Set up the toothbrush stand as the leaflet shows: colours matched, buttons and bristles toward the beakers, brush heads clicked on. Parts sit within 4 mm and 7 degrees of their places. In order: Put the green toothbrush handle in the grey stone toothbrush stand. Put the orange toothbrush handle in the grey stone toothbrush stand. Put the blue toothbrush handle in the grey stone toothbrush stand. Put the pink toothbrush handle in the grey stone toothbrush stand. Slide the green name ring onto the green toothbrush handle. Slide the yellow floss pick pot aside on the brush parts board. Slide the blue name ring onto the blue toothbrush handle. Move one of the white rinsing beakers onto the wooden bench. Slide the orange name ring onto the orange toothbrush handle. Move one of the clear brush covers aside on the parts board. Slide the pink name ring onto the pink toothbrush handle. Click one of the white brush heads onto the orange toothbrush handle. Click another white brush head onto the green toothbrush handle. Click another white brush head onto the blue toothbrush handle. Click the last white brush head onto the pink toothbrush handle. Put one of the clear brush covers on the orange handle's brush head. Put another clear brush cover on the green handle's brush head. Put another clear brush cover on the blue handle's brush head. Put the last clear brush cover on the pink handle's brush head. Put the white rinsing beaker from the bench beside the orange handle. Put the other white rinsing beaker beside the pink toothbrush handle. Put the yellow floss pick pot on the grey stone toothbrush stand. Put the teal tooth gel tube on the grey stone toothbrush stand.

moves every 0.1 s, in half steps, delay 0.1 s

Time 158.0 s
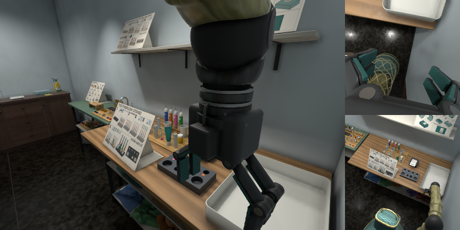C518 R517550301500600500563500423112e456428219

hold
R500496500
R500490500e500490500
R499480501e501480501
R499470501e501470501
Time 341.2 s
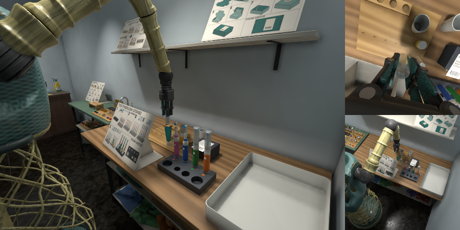C518 R490576493500600501573501431025e458415439

R533454411
R532456410
R534456408
R535454410
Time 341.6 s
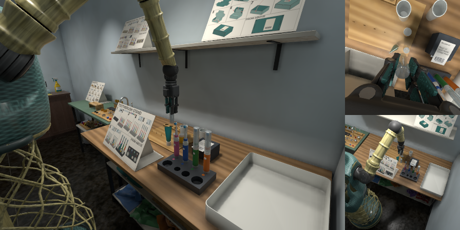C518 R498566473500600501572501431025e460406421

R536454412
R536456412
R535456410
R534458408e497476412
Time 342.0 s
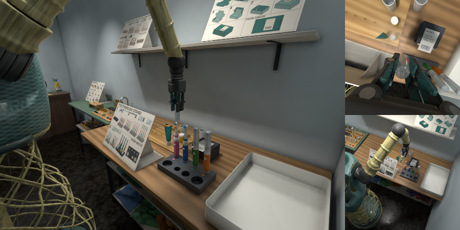C518 R507555451500600501573501431025e460399402

R531460408e496480413
R526470411e494484424
R521482422
R513492442
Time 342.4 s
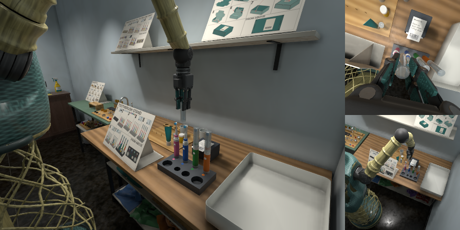C518 R513550432500600501573501431025e460396383

R508496463
R503498483
hold
hold
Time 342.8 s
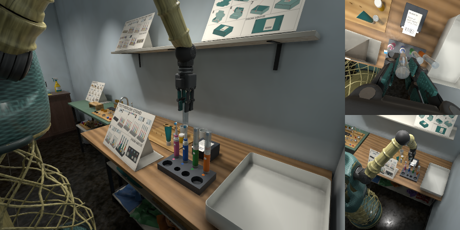C518 R513550429500600501572501431025e459395380

hold
R500512500
R499526498
R497536499
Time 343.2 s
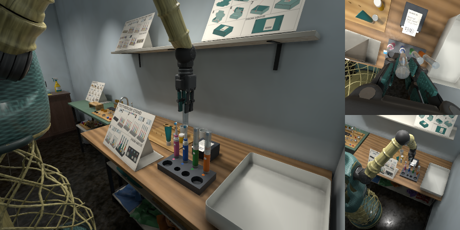C518 R513554428500600501572501431025e461397382

R498544501
R499558503
R501566502
R501558502
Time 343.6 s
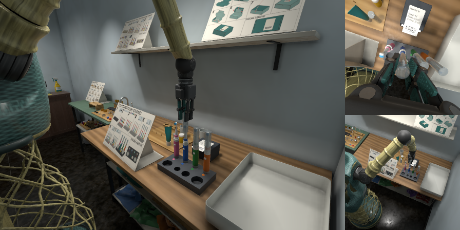C518 R513565429500600500572500431025e467404388

R501542502
R497528499
R496522501
R498522501
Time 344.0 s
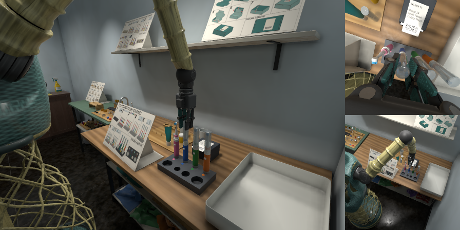C518 R513573429500600501572501431025e471408391

R501518502
R500512500
hold
hold
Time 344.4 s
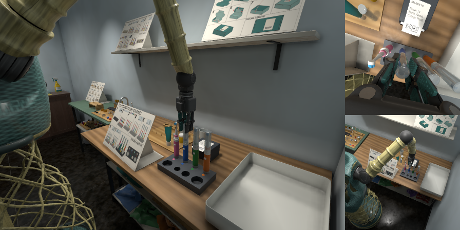C518 R514575429500600501572501431025e473410392

R498500501500500500516
hold
hold
hold
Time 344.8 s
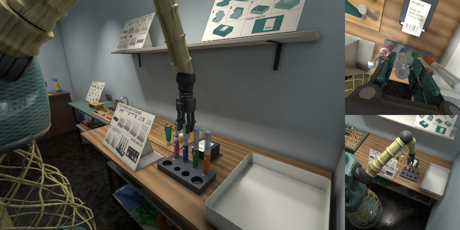C518 R514576429500600501572501431041e473410392

R497484499
R497462499
R497446502500502500500e475468474
R498442508500504500500e474468477
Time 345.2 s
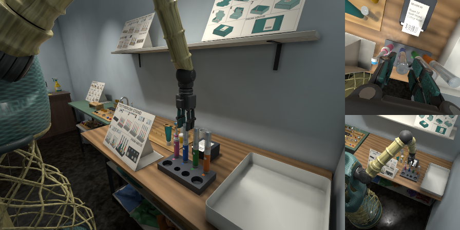C518 R513569429500600501572501431041e469406389

R499454523500516500500
R497472546500536500500
R498488564498550501500
R498498574498556501500
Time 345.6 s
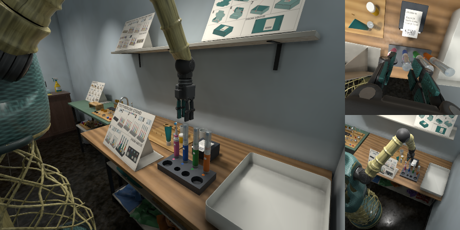C518 R513562440500600500549500413041e464402397

R494512579500556500500
R491530579502554499500
R486548578502554499500
R479560575500554500500
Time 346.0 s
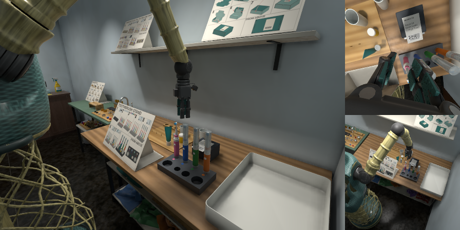C518 R511568455500600500514500401041e461406419

R472566573500554500500
R469566568502556499500
R468564563502550499500
R471558559502542499500
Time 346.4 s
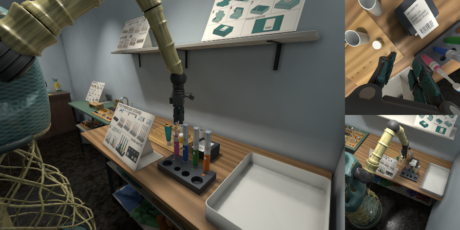C518 R504584472500600500469500405041e458418441

R476548546502530499500
R486532532
R491516516
R495504503501500502500
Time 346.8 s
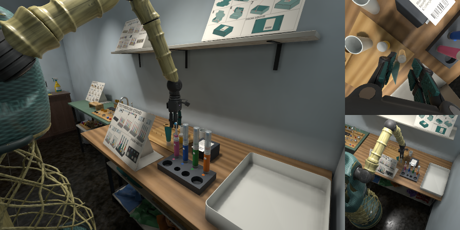C518 R501591478501600500460500408041e456424450

R498500501
hold
hold
R499518498
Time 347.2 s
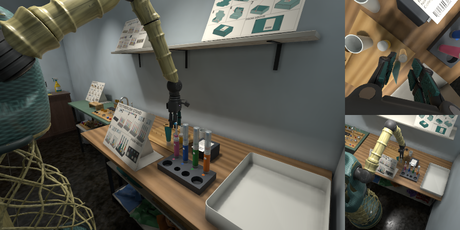C518 R501591478500600501460500408041e457424450

R499540498
R500560500
R501570502
R500562500
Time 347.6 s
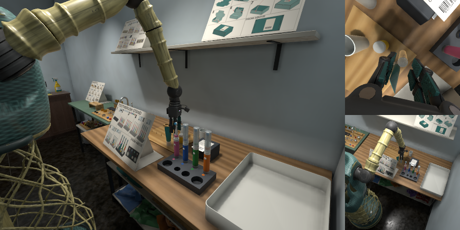C518 R501603478500600500460500408041e461434453

R499546498
R497530499
R497520499
hold
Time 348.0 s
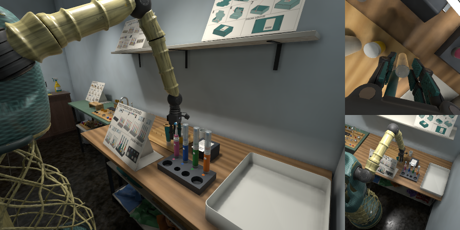C518 R501611478500600500460500408041e464441455

hold
R500498500500500500460
hold
R498500501
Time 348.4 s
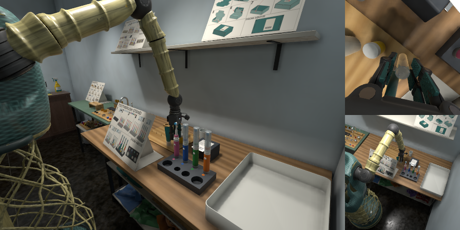C518 R501611478500600500460500408025e464441454

hold
hold
hold
R501478494500494500500
R501452487499486498500
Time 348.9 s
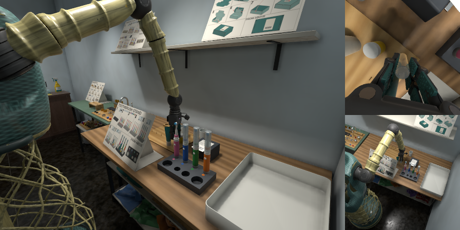C518 R501611478500600500461500408025e464439454

R503432473500470500500e498440455
R504422463500452500500e507432432
R505412455500446500500
R505406451498448501500
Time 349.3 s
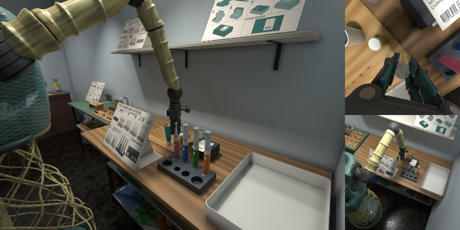C518 R502595471501600501487501401025e463424441

R502404450498452501500
R499402450498454501500
R500402447498456501500
R499404445498458501500
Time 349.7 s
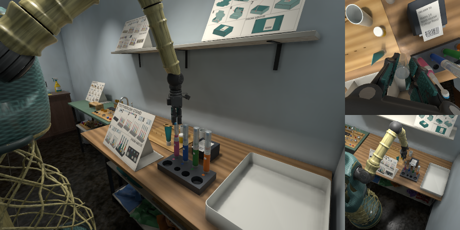C518 R503571459500600501528501404025e460407421

R497406446498456501500
R498410448497452499500
R498430448499448498500
R498454448500448500500
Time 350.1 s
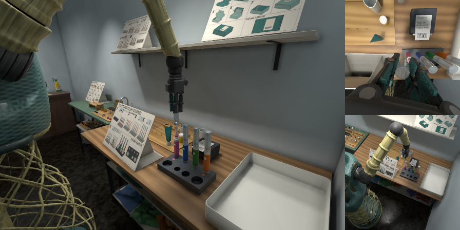C518 R502553447501600501560500420025e455394400

R500478454498466501500
R501494466498486501500
R500500486
R498500497
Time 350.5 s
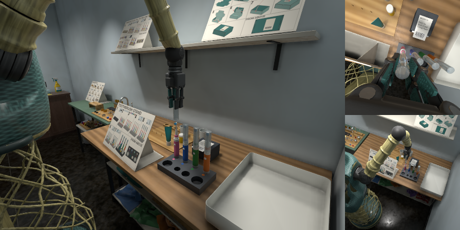C518 R502550440500600501572501431025e455392390

hold
hold
R500512500e512508499
R499526498
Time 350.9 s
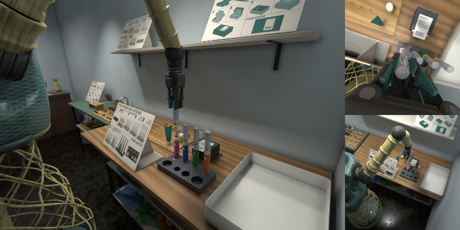C518 R502550439500600501572500431025e456393390

R500536500
R500544500
R499556503
R499566503
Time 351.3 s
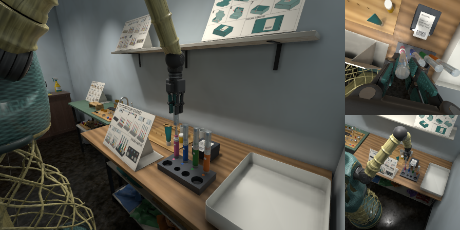C518 R502559439500600501572501431025e461399395

R501558502
R500542500
R498530501
R496524501
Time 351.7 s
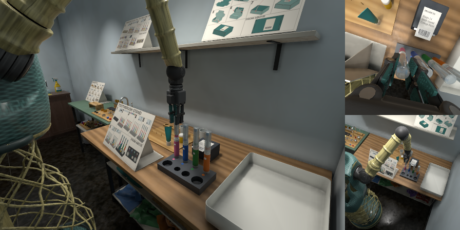C518 R503571439500600501572501431025e467405401

R498520501
R498518501
R500510500
hold
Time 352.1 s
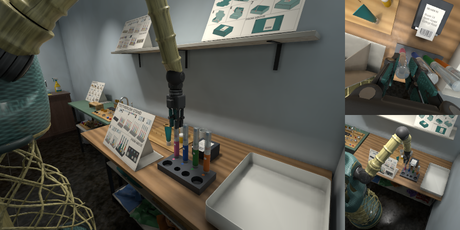C518 R502575440500600501572501431025e468408403

hold
R498500501
hold
hold
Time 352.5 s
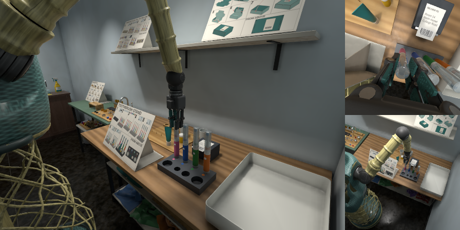C518 R502575440500600501572501431025e468408403

hold
R498500501500498500516
hold
hold
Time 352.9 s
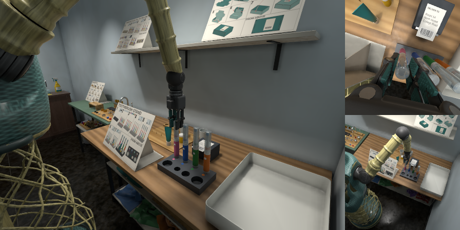C518 R502576440500600501573501431041e468408403

hold
R500486500
R501462502
R510446510500502500500
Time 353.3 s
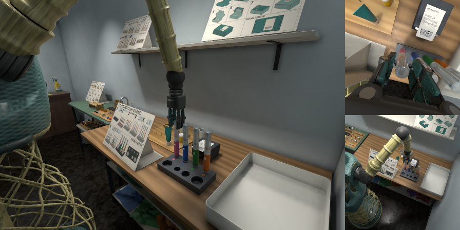C518 R503572440500600501573501431041e467405401

R527444528
R540464548
R549498564500500500500
R552528571500500500531e533548538
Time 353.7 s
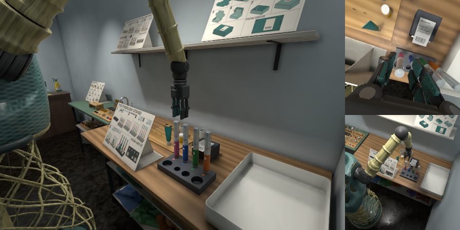C518 R510565449500600501572501431041e466405402

R550546572
R549554571
R549556571
R553556573
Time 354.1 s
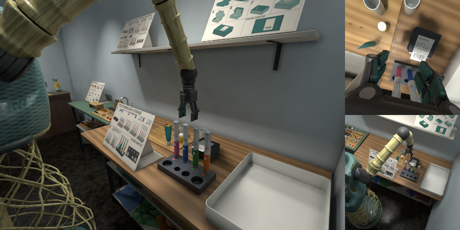C518 R523577467499600500572501431072e475420413

R554556572
R555556569
R552556568
R552556568
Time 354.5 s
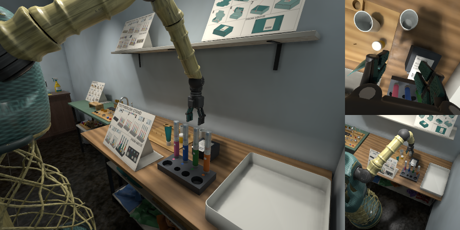C518 R535590483499600500572501431072e481438425

R553556570
R553554566
R548548559
R537538547e508570526
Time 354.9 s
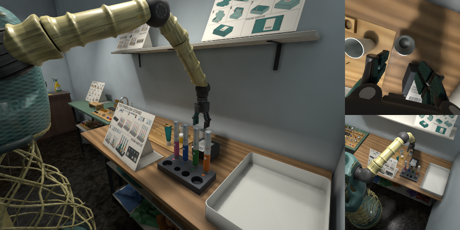C518 R546601496499600500572501431072e484457434

R524526532e506550515
R511514516e503526508
hold
R501500502
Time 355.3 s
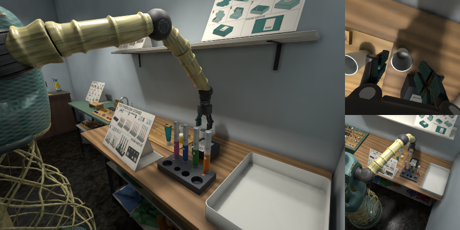C518 R548604500499600501572501431072e485465437

R500498500
hold
R498508501
R498526501
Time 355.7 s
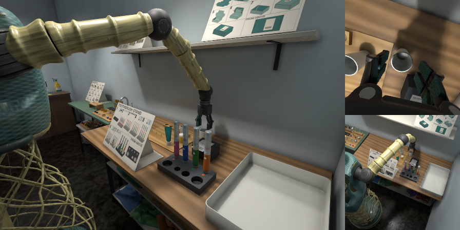C518 R548605500500600501572501431072e485465437

R499540503
R501544502
R500536500
R497524499
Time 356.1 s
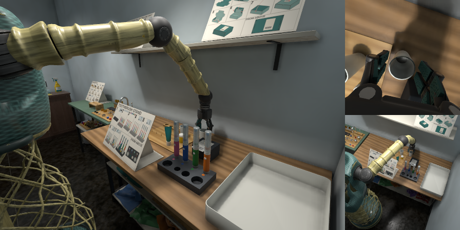C518 R549613500499600501572501431072e486472439

R498510501
hold
R497500499
R499500498500500500460
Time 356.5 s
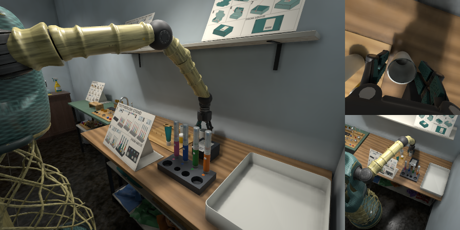C518 R548615500500600501572501431072e486474439

R500500500500500500460
R498500501500500500460
R497500499500500500490
R497500499500500500490
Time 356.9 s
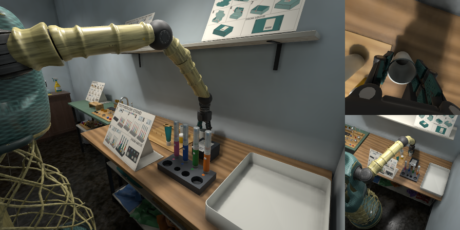C518 R548615500500600501572501431054e486474439

R500500500500500500490
hold
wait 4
R499472498
R500440493
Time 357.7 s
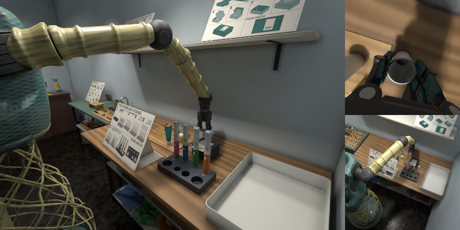C518 R548615500500600501572501431054e486472438

R504410481
R504402463
R506412442
R511432422
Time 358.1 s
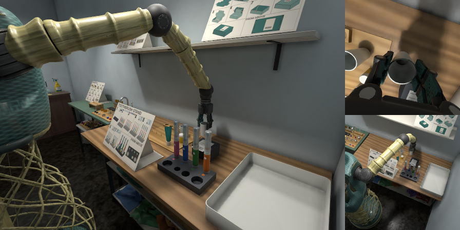C518 R549596494500600502572501431054e485454430

R513460403498500501500e512448426
R512482394e515464424
R511496390e515474424
R511502390e515482427
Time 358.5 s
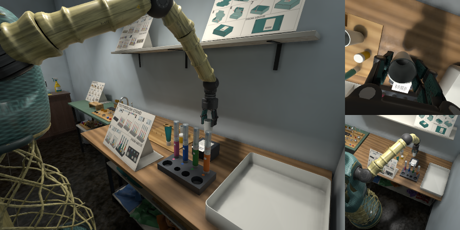C518 R552589473500600501572501431054e488445414

R510502391
R510500391
R511500390
R511502390
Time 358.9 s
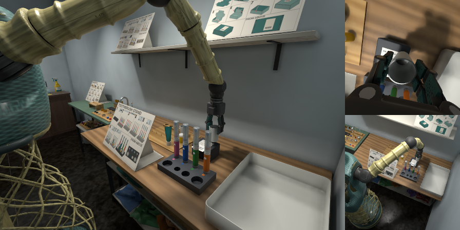C518 R555589449500600501572501431054e491442397

R513504392
R513506392
R508508392
R505508392e501502421
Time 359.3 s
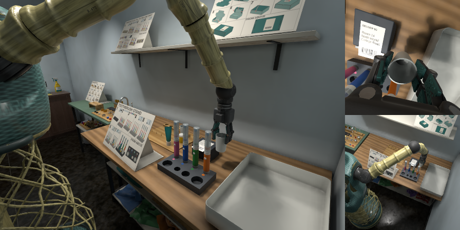C518 R559591421500600501572501431054e492441380

R498508392
R487508393
R471506398
R451506408
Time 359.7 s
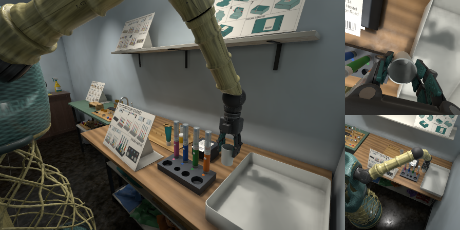C518 R558593400500600501572501431054e491439363

R426504425
R406504446
R397506474
R395512500
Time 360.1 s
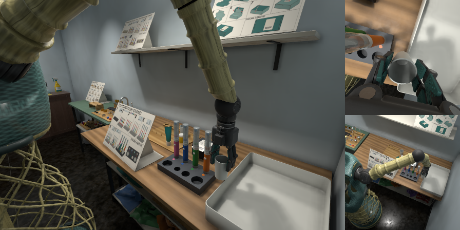C518 R542595385501600502572501431054e486430359

R411518533
R435524554
R462520553
R482514537
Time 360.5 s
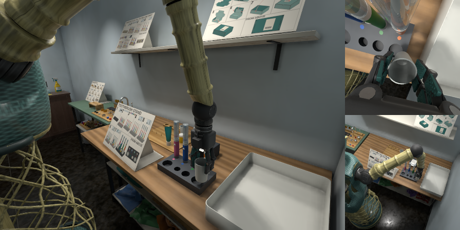C518 R524600393500600500572500431054e486428374

R494506516
R503504501e507514478
hold
R505506497
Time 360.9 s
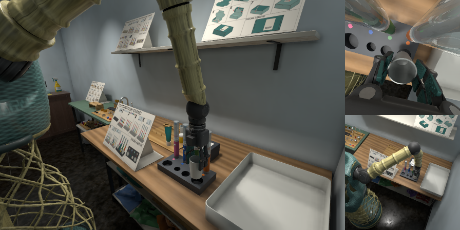C518 R524601395500600501572501431054e487430372

R499502503
R496510505
R496522505
R496524505
